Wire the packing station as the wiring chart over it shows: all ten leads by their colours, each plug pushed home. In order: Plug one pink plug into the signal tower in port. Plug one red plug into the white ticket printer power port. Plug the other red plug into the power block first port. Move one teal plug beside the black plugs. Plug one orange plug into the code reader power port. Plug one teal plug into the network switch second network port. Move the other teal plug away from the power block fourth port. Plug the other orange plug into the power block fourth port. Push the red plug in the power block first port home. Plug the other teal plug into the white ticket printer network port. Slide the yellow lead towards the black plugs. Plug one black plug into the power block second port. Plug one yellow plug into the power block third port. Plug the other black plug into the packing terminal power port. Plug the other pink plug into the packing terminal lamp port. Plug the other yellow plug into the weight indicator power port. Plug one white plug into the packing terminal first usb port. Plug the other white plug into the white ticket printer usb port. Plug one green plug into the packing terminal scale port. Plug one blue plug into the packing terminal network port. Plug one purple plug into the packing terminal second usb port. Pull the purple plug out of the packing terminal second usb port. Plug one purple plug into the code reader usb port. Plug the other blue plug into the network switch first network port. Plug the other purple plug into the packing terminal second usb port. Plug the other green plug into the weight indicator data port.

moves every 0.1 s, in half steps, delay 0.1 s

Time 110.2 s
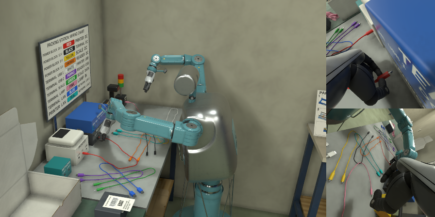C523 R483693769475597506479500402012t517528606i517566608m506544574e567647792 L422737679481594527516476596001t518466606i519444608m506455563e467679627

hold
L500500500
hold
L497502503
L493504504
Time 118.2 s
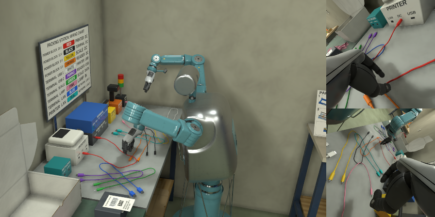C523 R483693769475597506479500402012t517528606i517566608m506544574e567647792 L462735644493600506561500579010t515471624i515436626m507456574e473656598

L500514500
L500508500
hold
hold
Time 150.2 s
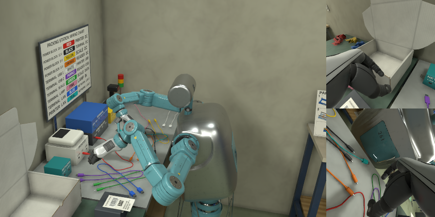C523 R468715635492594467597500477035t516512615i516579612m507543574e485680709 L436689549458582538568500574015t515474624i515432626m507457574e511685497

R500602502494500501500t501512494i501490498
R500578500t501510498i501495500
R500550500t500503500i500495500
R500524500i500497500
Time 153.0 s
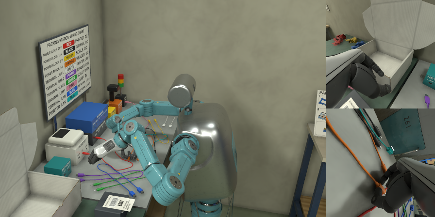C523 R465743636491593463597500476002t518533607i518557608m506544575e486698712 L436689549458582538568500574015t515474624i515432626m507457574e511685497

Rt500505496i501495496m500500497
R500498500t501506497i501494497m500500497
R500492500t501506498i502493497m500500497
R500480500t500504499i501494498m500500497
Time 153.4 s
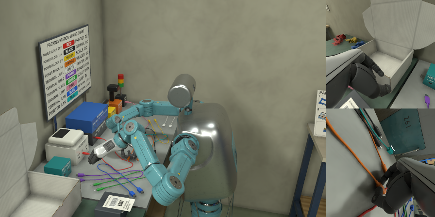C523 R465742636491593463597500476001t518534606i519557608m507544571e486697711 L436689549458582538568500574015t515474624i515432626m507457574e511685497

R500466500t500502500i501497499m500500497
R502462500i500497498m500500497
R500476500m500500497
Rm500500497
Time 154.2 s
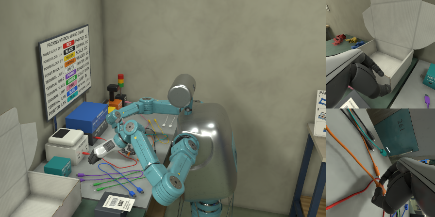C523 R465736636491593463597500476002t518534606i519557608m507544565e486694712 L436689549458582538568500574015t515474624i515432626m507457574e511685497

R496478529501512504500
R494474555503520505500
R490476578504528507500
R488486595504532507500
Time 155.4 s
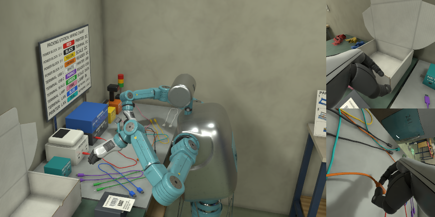C523 R457730690461591488566518427001t518534606i519556608m507545563e513687749 L436689549458582538568500574015t515474624i515432626m507457574e511684497

R487500607509532504500t501505498i501494496
R487500607509532504500t500503499i500496498
R487500607511534504500t500502499i500497498
R487500607511534504500m500499501
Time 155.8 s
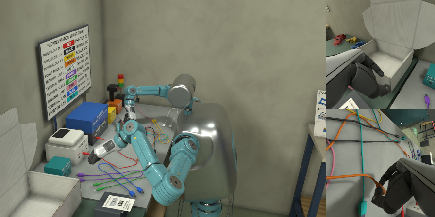C523 R454730714458591504546525415002t518534606i518556608m507545563e524687755 L436689549458582538568500574015t515474624i515432626m507457574e511685497

R487500607511532504500
R487500607511532504500m500500502
R487500607511534502500i501496497m500500501
R487500607511534502500t500503499i501495497
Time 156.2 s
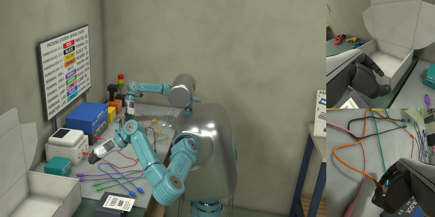C523 R452730737459589521524532408002t518534606i518557608m507545564e531687758 L436689549458582538568500574015t515474624i515432626m507457574e511684497

R487500607513534501500t500504498i501494496m500500499
R487498607513532501500e496488499
R487500607512532499500t501506498i502493496m500501498
R485500608512534499500t501506498
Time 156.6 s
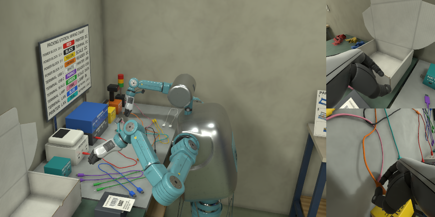C523 R449730764467586538498540408001t518534606i519557608m507545563e531685758 L436689549458582538568500574015t515474624i515432626m507457574e511685497

R485506600510532500500i501492496
R482516586510528498500
R482524567508522498500
R482526541506514499500
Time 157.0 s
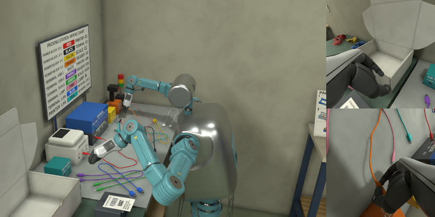C523 R446732781476584548482545413002t518534606i518556608m507545563e525685756 L436689549458582538568501574015t515474624i515432626m507457574e511685497

R486522519
R491512506
R496504501502500502500t499503499i501495497
Rt499502499i501496497m500499501
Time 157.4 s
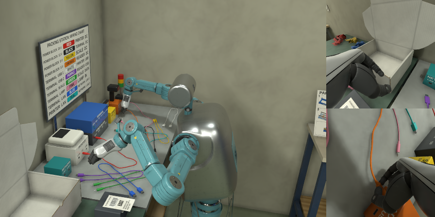C523 R444736786478583551478547415002t518534607i518556608m507545563e520686753 L436689549458582538568500574015t515474624i515432626m507457574e511685497

hold
Rm500499502
hold
hold
R493504497
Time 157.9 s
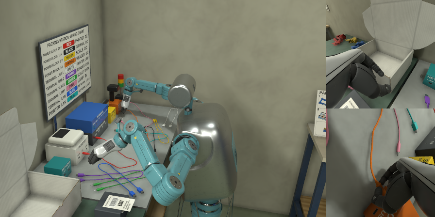C523 R444736786478583552478547415001t518534606i519556608m507544564e520686753 L436689549458582538568500574015t515474624i515432626m507457574e511685497

R487506497
R487504499
R492502502
R494500501
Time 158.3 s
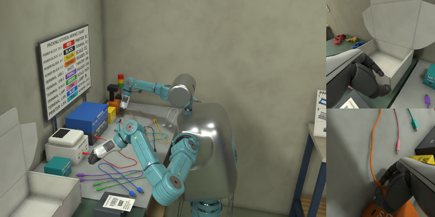C523 R442737785478583552478547415001t518534606i519556608m507544565e517686751 L436689549458582538568500574015t515474624i515432626m507457574e511685497

R494500501
R495498503500494498500
R495498503500490498500
Rt499503499i501495498
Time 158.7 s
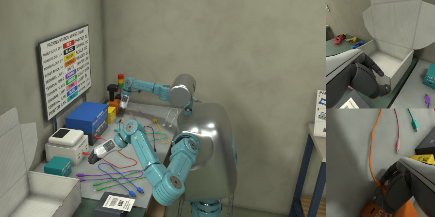C523 R441736786477583551481547414001t518534606i519557608m507544565e515686750 L436689549458582538568501574015t515474624i515432626m507457574e511685497

Ri501494497
Rt500505498m500501499
R498500500i501493496
R497500503500498500500t500509496i502490494
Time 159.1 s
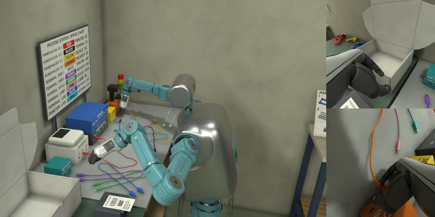C523 R441736786477583550482547414002t518534606i519556608m507545564e514686749 L436689549458582538568500574015t515474624i515432626m507457574e511685497

R493500504500496502500t502516491i504484489m500500501
R491500506500494502500t503522487i505480485m500499500
R487498507500494502500t502521487
R485498505501492504500i505479485m500500499
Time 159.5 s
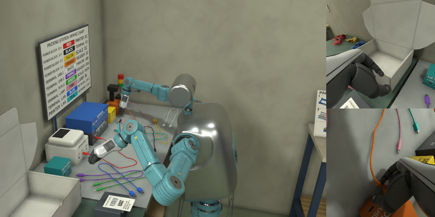C523 R440737787475583549485547413000t519536606i518557608m507544564e511686747 L436689549458582538568501574015t515474624i515432626m507457574e511685497

R484496503501492504500t501520488i505479484
R482494504501494504500t501519489
R482494502501496504500t501520487i504479485e447492454
Re450490450
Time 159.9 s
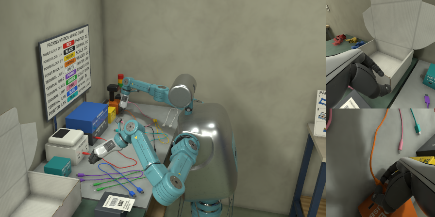C523 R439737788471583548489547412000t520538604i519558608m507545563e504686741 L437689549457582538568501574015t515474624i515432626m507457574e511685497

R487496495500498502500
Rt500518489i504478485m500500499e489496486
hold
hold
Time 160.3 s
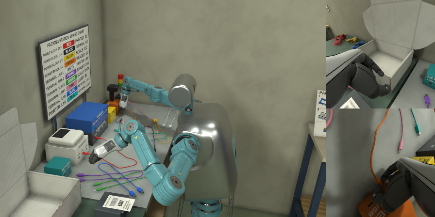C523 R439737788471583548489547412000t521538604i519558608m507545563e501685737 L437689549457582538568501574015t515474624i515432626m507457574e511685497

hold
R493498497
hold
R492498500502500502500e505500505
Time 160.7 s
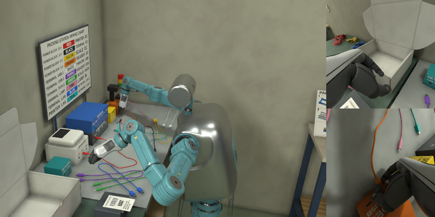C523 R438736788470583548489547412000t521538604i519558608m507545562e500685737 L436689549457582538568501574015t515474624i515432626m507457574e511685497

R488496503505498503500e534504532
R490498500507498505500e560506559
R489498498508498507500e553504548
R489498498508498507500
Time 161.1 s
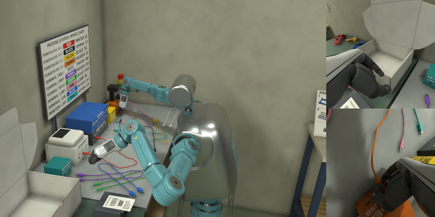C523 R437736788469580551490551414000t522538604i519558608m507545562e510686746 L436689549457582538568501574015t515474624i515432626m507457574e511685497

R487496499505498505500
hold
hold
R491498498
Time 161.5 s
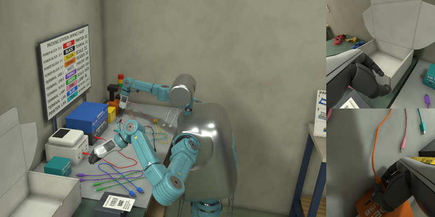C523 R437736788467579553490552415000t522538604i519558608m507545562e512686748 L436689549458582538568501574015t515474624i515432626m507457574e511685497

R495498497
R499500496
R503500493
hold
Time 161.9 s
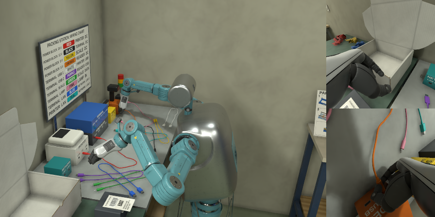C523 R438736787467578553489552416000t522537605i519557608m507545562e514686749 L436689549458582538568500574015t515474624i515432626m507457574e511685497

R501500496
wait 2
R503498497
R506498499
hold
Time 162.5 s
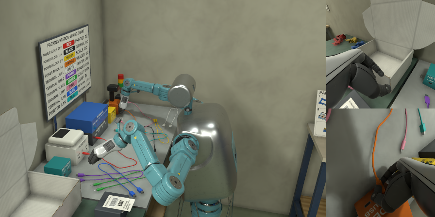C523 R438736787467578553489552415000t521537605i518557609m507545562e516686750 L436689549458582538568500574015t515474624i515432626m507457574e511685497

hold
R503498495t500510494i503488493
R501498494t501500500i500499500
Rt500499500i500501500
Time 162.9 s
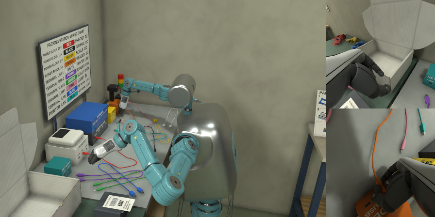C523 R438736787467578553489552415000t521536605i518557609m507545562e516686750 L436689549458582538568500574015t515474624i515432626m507457574e511685497

R501496496t500499499i500501499
R505488497t500499500i500502499
R510474498t500498501i500502499
R512456499t498492502i499509499m500499504
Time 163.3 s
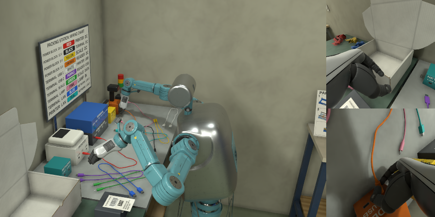C523 R438735786467578553489552415002t521534605i518559609m507545562e517686751 L436689549458582538568500574015t515474624i515432626m507457574e511685497

R514442497t497494501m500499506
R514448491496498499500i499505499m500500507
R517456484491494498500m500500506
R525448474485490497500t499500500i500499500m500500506
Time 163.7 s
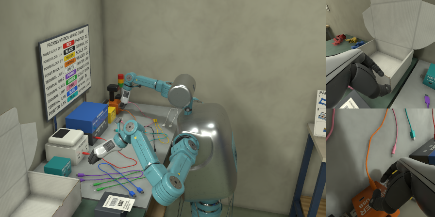C523 R441725785466579552490552415013t519528607i517567608m507544568e520682753 L436689549458582538568500574015t515474624i515432626m507457574e511685497

R535432462479486496500
R545424451474482495500
R551428444472482494500
R558440436472482492500
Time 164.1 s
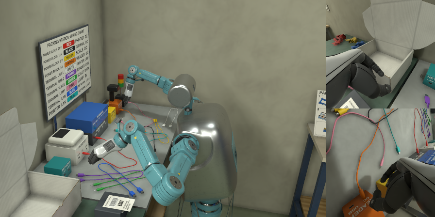C523 R450710775464587534501537407012t518528607i517566608m507544574e525677755 L436689549458582538568500574015t515474624i515432626m507457574e511685497

R562450429473480490500
R568456426473480488500
R567460424473480488500
R566464426475480487500
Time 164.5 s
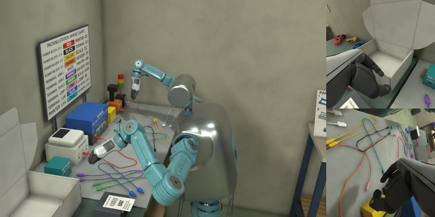C523 R461701762466593515514521403012t518528607i517566608m507544574e531676757 L436689549458582538568500574015t515474624i515432626m507457574e511685497

R561468431477480487500
R546474447481484490500
R531484465486490493500
R515492482
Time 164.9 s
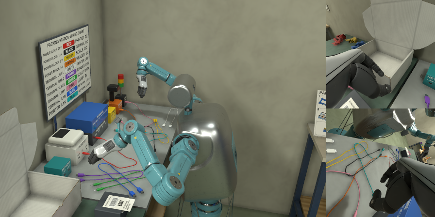C523 R474693746473596495529504404012t518528607i517566608m507544574e537677759 L436689549458582538568500574015t515474624i515432626m507457574e511685497

R505498495497498497500
hold
hold
B500498500
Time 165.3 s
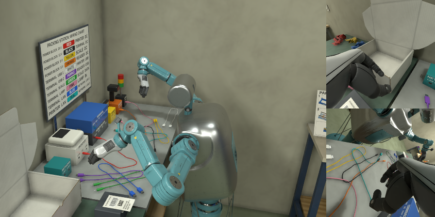C523 R476693745475596493530501405012t518528607i517566608m507544574e537677759 L436689549458582538568500574015t515474624i515432626m507457574e511685497

B500490500
B499476499
B499461499
B499451499
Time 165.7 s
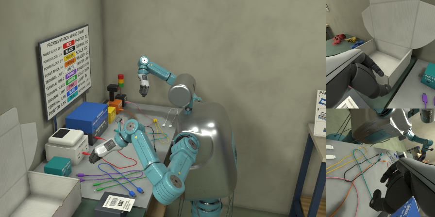C523 R477693751475597493530501405012t518528607i517566608m507544574e540677768 L438689556458582539568500574015t515474624i515432626m507457574e513685506

B499449499
B498456499
B499468499
B500485500
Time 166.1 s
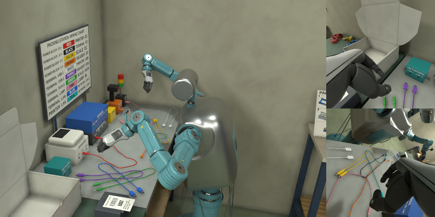C523 R483693770475596493530501405012t518528607i517566608m507544574e544677784 L442689575458582538568501573015t515474624i515432626m507457574e516685522

hold
hold
hold
R500502502
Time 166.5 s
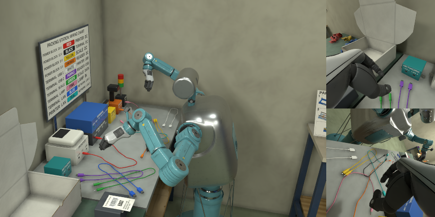C523 R483693773475597493530501405012t518528607i517566608m507544574e545677788 L443689578458582538568500574015t515474624i515432626m507457574e517685525

hold
hold
hold
hold
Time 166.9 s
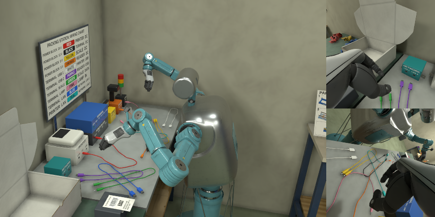C523 R483693773475597493530501405012t518528607i517566608m507544574e545677788 L443689578458582538568500573015t515474624i515432626m507457574e517685525

L507504511497502497500t500501500i500499500
L515510523492504492500
L527518539484508485500
L536524551479510480500
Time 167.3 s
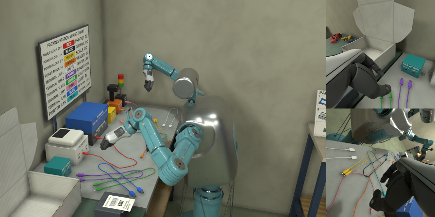C523 R483693773475597493530501405012t518528607i517566608m507544574e545677788 L445690580461584537569500572015t515474624i515432626m507457574e516683526

L543528562476512475500
L545530566473512473500
L548532567472512476500
L548532567472514476500e435434558
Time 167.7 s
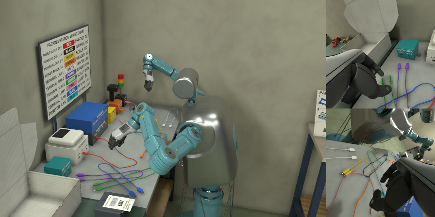C523 R483693773475597493530501405012t518528607i517566608m507544574e545677788 L454696592478595524575501567016t515475624i515432626m507457574e505673531

L548532567472514476500e436430570
L548532567472512476500e434432582
L548534567470512478500e440428597
L548534567470514478500e453422611
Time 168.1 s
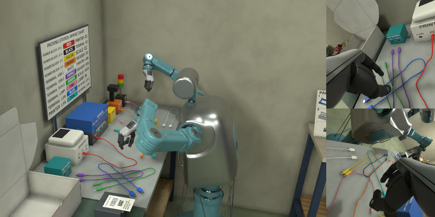C523 R483693773475597493530501405012t518528607i517566608m507544574e545677788 L465703606496600505581501559016t515475624i515432626m507457574e491659546

L550534567470514478500e462428623
L550534569470512478500e469436636
L548536569469512480500e477448645
L548534569469514482500e480472648
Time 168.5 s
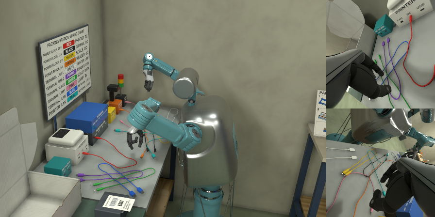C523 R483693773475597493530501405012t518528607i517566608m507544574e545677788 L476711619511598481586500551016t515475624i515432626m507457574e482644572

L550536569469514482500e475506647
L550538569469514482500e479526644
L550540567467514483500e488536638
L547540565468512485500e495554634
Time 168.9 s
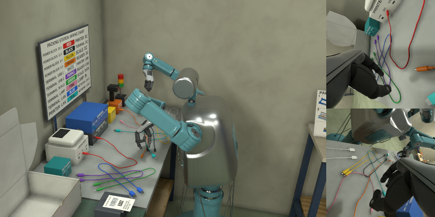C523 R483693773475597493530501405012t518528607i517566608m507544574e545677788 L488719634520587455591500541016t515475624i515432626m507457574e477645611

L543548556470512486500e489582615
L535552546475510489500e490588592
L521548528482508494500
L511534514489504496500
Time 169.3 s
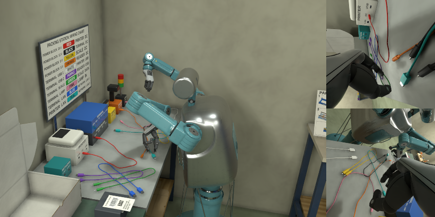C523 R483693774475597493530501405012t518528607i517566608m507544574e545677788 L496727644523574437594500535016t515475624i515432626m507457574e476658629

L505518505
hold
L500502500
hold
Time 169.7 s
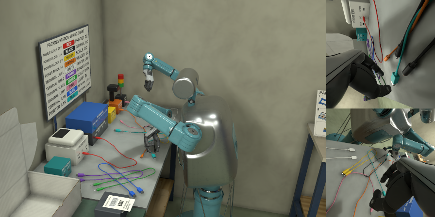C523 R483693773475597493530501405012t518528607i517566608m507544574e545677788 L497732646523571433594500533016t515475624i515432626m507457574e476662634

L500502500
L498516500e494518501
L498532500e488534503
L500534500e491532504
L500526500e495526505
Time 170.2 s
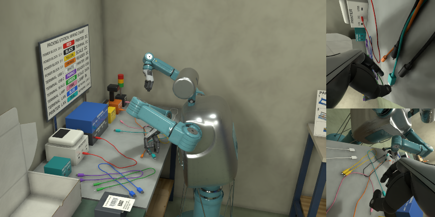C523 R483693773475596493530501405012t518528607i517566608m507544574e545677788 L497735646523571433594500533016t515475624i515432626m507457574e475666634

L500514500
L500508500
hold
hold
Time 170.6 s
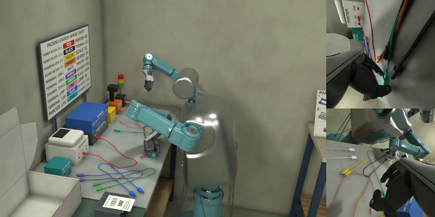C523 R483693773475597493530501405012t518528607i517566608m507544574e545677788 L497739646523571433594500533016t515475624i515432626m507457574e474669635

Lt500498500i500504500
Lt500495500i500506500
hold
Lt501496500i501507500
Lt501496500i501507499
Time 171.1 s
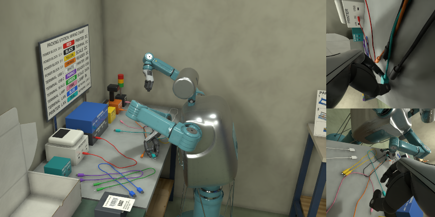C523 R483693773475597493530501405012t518528607i517566608m507544574e545677788 L497739646523571433594500533009t515470624i515437626m507457574e474669635

Li501507499
Lt500499500
Lt501496499i501506499
Lt501491498i502510497m500500497
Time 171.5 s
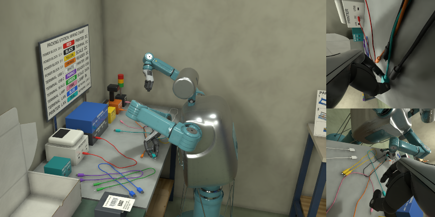C523 R483693774475597493530501405012t518528607i517566608m507544574e545677788 L497739646523571433594500533006t515469624i515440626m507457574e474669635

Lt501487496i502514495
L502500500m500500497
L502494500t501487496i502514495m500500497
L500486500t501489497i502512496m500500497
